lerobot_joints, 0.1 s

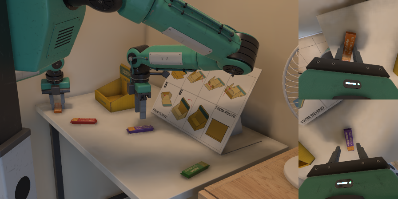R joints 41 53 -77 120 -129 81 -56, 403 -231 72, 1 0 -100, -84 -54 -1, 53. L joints 15 21 -40 101 17 -95 67, 501 156 16, 16 7 -99, 45 -89 1, 29. Torso joints 761. Base. Camera -785 -590 594, 90 25 -36, 27 -96 1
{"right_j1.pos": 40.6, "right_j2.pos": 53.2, "right_j3.pos": -76.7, "right_j4.pos": 120.3, "right_j5.pos": -129.0, "right_j6.pos": 80.8, "right_j7.pos": -56.1, "right_grip.pos": 48, "left_j1.pos": 15.5, "left_j2.pos": 21.0, "left_j3.pos": -39.9, "left_j4.pos": 101.3, "left_j5.pos": 17.1, "left_j6.pos": -94.8, "left_j7.pos": 67.4, "left_grip.pos": 27, "t1.pos": 761.0, "forward.pos": 0.0, "left.pos": 0.0, "turn_left.pos": 0.0}

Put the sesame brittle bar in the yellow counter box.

{"right_j1.pos": 40.6, "right_j2.pos": 53.2, "right_j3.pos": -76.7, "right_j4.pos": 120.3, "right_j5.pos": -129.0, "right_j6.pos": 80.8, "right_j7.pos": -56.1, "right_grip.pos": 48, "left_j1.pos": 16.2, "left_j2.pos": 21.1, "left_j3.pos": -39.4, "left_j4.pos": 103.4, "left_j5.pos": 17.8, "left_j6.pos": -97.5, "left_j7.pos": 67.3, "left_grip.pos": 24, "t1.pos": 761.0, "forward.pos": 0.0, "left.pos": 0.0, "turn_left.pos": 0.0}
